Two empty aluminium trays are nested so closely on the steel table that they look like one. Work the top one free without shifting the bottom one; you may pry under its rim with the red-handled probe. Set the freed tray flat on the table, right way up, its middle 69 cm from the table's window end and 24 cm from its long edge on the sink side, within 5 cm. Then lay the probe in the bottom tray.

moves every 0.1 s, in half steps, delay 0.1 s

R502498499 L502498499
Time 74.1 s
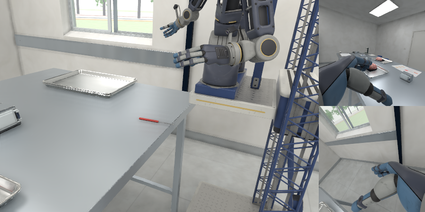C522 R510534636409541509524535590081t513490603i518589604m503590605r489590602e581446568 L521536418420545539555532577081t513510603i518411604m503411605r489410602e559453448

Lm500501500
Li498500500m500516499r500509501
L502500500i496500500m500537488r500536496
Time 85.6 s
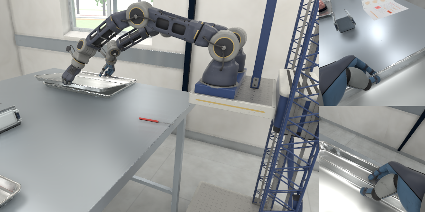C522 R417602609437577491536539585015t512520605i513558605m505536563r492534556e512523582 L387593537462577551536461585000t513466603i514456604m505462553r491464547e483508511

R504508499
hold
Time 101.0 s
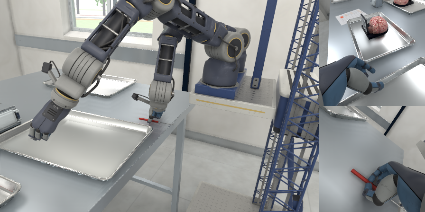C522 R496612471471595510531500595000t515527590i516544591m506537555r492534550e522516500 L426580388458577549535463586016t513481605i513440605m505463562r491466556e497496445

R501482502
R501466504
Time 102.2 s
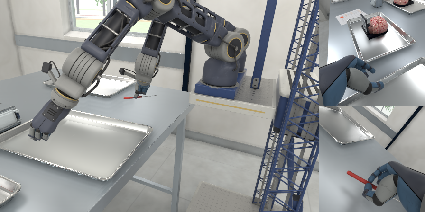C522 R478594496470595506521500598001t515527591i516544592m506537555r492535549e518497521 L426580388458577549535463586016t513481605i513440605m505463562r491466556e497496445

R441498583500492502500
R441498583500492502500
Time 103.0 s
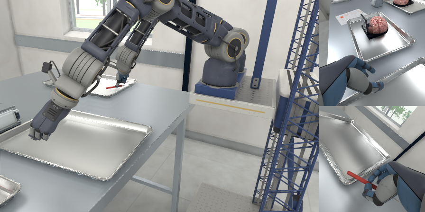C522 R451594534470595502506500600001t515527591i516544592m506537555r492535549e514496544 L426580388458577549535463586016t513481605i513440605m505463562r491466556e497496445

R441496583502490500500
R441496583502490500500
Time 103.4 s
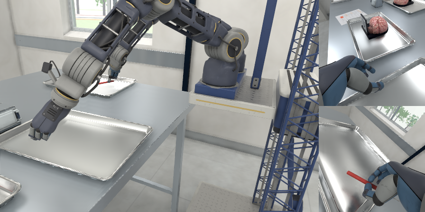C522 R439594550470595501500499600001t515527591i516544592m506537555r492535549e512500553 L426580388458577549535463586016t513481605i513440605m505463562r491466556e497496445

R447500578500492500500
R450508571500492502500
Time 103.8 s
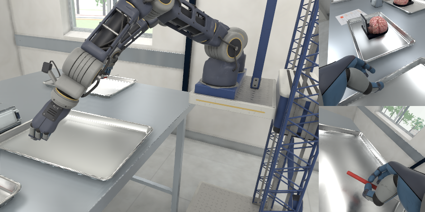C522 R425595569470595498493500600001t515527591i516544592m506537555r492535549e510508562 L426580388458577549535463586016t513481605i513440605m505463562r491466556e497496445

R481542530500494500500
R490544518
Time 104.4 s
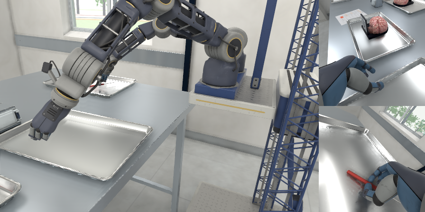C522 R419609577470595496489500599001t514527591i516544592m506537555r492535549e507523564 L426580388458577549535463586016t513481605i513440605m505463562r491466556e497496445

R501504502500500502500
hold
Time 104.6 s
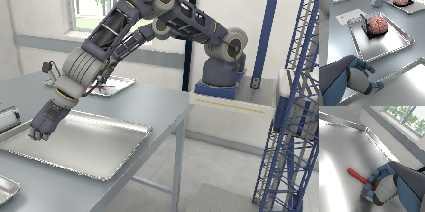C522 R419610577470595496489500599001t514527591i516544592m506537555r492535549e507525564 L426580388458577549535463586016t513481605i513440605m505463562r491466556e497496445

R504500501
hold
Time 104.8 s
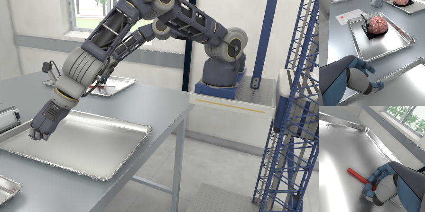C522 R418610578469595496489500599001t514527591i516544591m506537555r492535549e507525564 L426580388458577549535463586016t513481605i513440605m505463562r491466556e497496445

hold
Rt500502499i500498499
Rt500501500i500499500
Rt500498500i500502500
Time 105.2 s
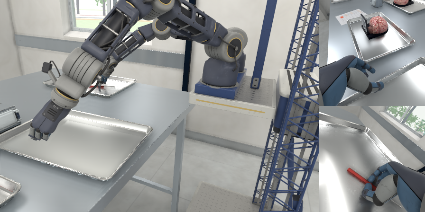C522 R418610578469595496489500599001t514527591i516544591m506537555r492535549e507524564 L426580388458577549535463586016t513481605i513440605m505463562r491466556e497496445

Rt500495500i500505500
Rt500493500i499511500m500500502r500500502
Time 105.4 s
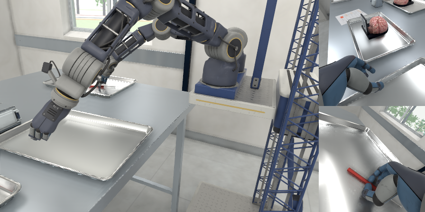C522 R419611578469595496489500599001t515526591i516544591m506537555r492535549e507524564 L426580388458577549535463586016t513481605i513440605m505463562r491466556e497496445

Rt500496500m500500504r500499504
Rt500501500i499506500m500500505r500499505
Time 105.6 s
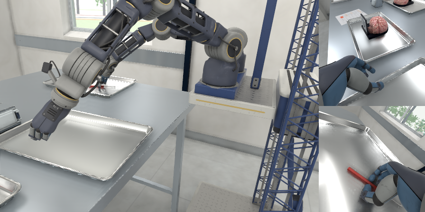C522 R419611578469595496489500599006t515524591i516547591m506537555r492535549e507525564 L426580388458577549535463586016t513481605i513440605m505463562r491466556e497496445

Rt500503500i499502500m500500505
R502488500r500500503
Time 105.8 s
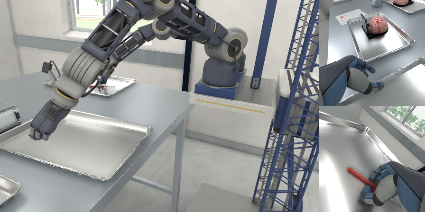C522 R419611578469595496489500599012t515521590i515554591m506537558r492534552e507525564 L426580388458577549535463586016t513481605i513440605m505463562r491466556e497496445

R502476500
R504460501501500504500
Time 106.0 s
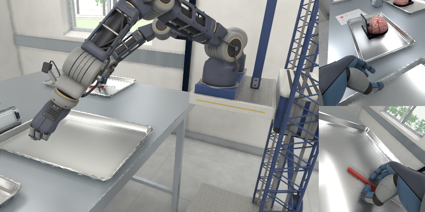C522 R419610578469595496489500599010t514523591i515555591m506537561r492534554e507524564 L426580388458577549535463586016t513481605i513440605m505463562r491466556e497496445

R508446500502500511500m500500501
R515432497502500517500t499490500i499511500
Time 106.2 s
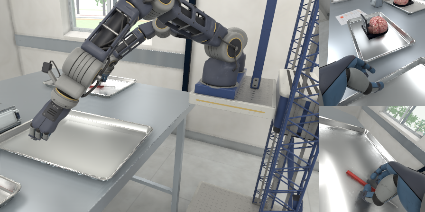C522 R419606578468595497489500599009t514524590i515555591m506537562r492534555e508520565 L426580388458577549535463586016t513481605i513440605m505463562r491466556e497496445

R528426494504500526500
R542428496505500530500t499491500
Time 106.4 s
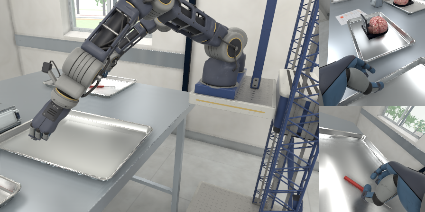C522 R420599577462592497489498599012t514522591i514557592m506536562r492534555e509512565 L426580388458577549535463586016t513481605i513440605m505463562r491466556e497496445

R551436494503500530500
R553444494504500526500
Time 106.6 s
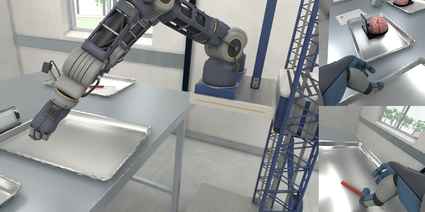C522 R424591577451587499489494599023t514515591i514565592m505537562r492534555e513501564 L426580388458577549535463586016t513481605i513440605m505463562r491466556e497496445

R549452493503500523500
R541460493501500521500
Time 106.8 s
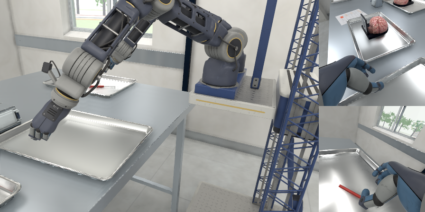C522 R429584576443582501489492599025t513513591i514566591m505537562r492534555e517492562 L426580388459577549535463586016t513481605i513440605m505463562r491466556e497496445

R534468496502500517500
R523478497502500511500
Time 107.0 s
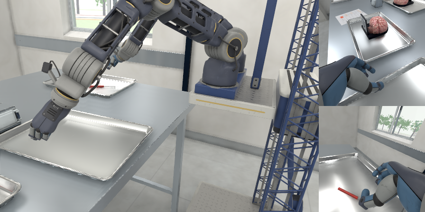C522 R432581575438578501490491599025t513513591i514566591m505537563r492534555e519487562 L426580388459577549535463586016t513481605i513440605m505463562r491466556e497496445

R511488498
hold
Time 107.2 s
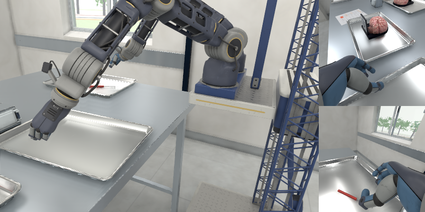C522 R436577575433574502490489599025t513513591i514566591m505537563r492534555e521484561 L426580388458577549535463586016t513481605i513440605m505463562r491466556e497496445

hold
hold
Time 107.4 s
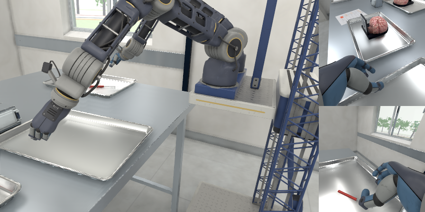C522 R436577575433574502490489599025t513513591i514566591m505537563r492534555e521484561 L426580388458577549535463586016t513481605i513440605m505463562r491466556e497496445

hold
hold
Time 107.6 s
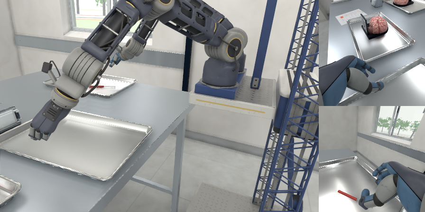C522 R436577575433574502490489599025t513513591i514566591m505537563r492534555e521484561 L426580388458577549535463586016t513481605i513440605m505463562r491466556e497496445

hold
hold
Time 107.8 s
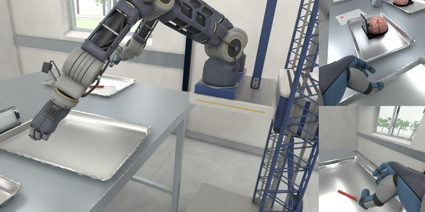C522 R436577575433574502490489599025t513513591i514566591m505537563r492534555e521484561 L426580388458577549535463586016t513481605i513440605m505463562r491466556e497496445

hold
hold
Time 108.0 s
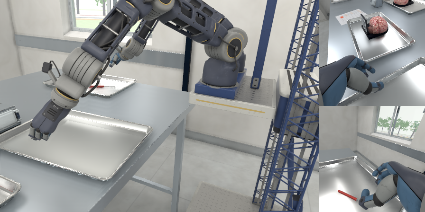C522 R436577575433574502490489599025t513513591i514566591m505537563r492534555e521484561 L426580388458577549535463586016t513481605i513440605m505463562r491466556e497496445

hold
R504498501
hold
hold
R502498500
done
